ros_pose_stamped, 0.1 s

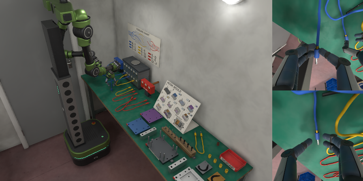R 353 -66 883, -2 -7 -100, 92 -40 1, 28, tips 0 -23 145, 12 22 147, -12 22 147. L 263 58 977, -8 -3 -100, 55 -84 -2, 8, tips 0 11 142, 12 -13 145, -12 -14 145. Base. Camera -433 -1836 2150, 43 70 -57, 85 -53 -1
right_pose: {position: {x: 0.3527, y: -0.0664, z: 0.8825}, orientation: {x: 0.836, y: 0.548, z: -0.028, w: 0.024}}
right_gripper: {position: 0.0279}
right_thumb: {thumb_x: 0.0000, thumb_y: -0.0231, thumb_z: 0.1454}
right_index: {index_x: 0.0115, index_y: 0.0216, index_z: 0.1467}
right_middle: {middle_x: -0.0115, middle_y: 0.0222, middle_z: 0.1467}
left_pose: {position: {x: 0.2632, y: 0.0580, z: 0.9767}, orientation: {x: 0.958, y: 0.285, z: -0.044, w: 0.005}}
left_gripper: {position: 0.0075}
left_thumb: {thumb_x: 0.0000, thumb_y: 0.0111, thumb_z: 0.1423}
left_index: {index_x: 0.0115, index_y: -0.0126, index_z: 0.1451}
left_middle: {middle_x: -0.0115, middle_y: -0.0144, middle_z: 0.1455}
base: {forward: 0.0000, left: 0.0000, turn_left: 0.000}

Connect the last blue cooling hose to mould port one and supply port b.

right_pose: {position: {x: 0.3519, y: -0.0671, z: 0.8785}, orientation: {x: 0.837, y: 0.545, z: -0.032, w: 0.021}}
right_gripper: {position: 0.0282}
right_thumb: {thumb_x: 0.0000, thumb_y: -0.0237, thumb_z: 0.1452}
right_index: {index_x: 0.0115, index_y: 0.0222, index_z: 0.1464}
right_middle: {middle_x: -0.0115, middle_y: 0.0223, middle_z: 0.1467}
left_pose: {position: {x: 0.2630, y: 0.0580, z: 0.9768}, orientation: {x: 0.958, y: 0.285, z: -0.043, w: 0.005}}
left_gripper: {position: 0.0000}
left_thumb: {thumb_x: 0.0000, thumb_y: -0.0098, thumb_z: 0.1313}
left_index: {index_x: 0.0115, index_y: 0.0045, index_z: 0.1370}
left_middle: {middle_x: -0.0115, middle_y: 0.0055, middle_z: 0.1365}
base: {forward: -0.0002, left: -0.0001, turn_left: 0.000}
